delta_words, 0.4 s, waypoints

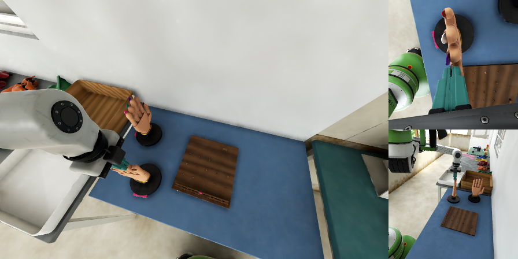R -207 369 104, 1 100 0, 18 0 98, 1. Base. Head 10 59. Camera 1439, 0 86 52, 100 0 0

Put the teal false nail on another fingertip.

R down 4 ccw 1 close 1 B500500500 E496497
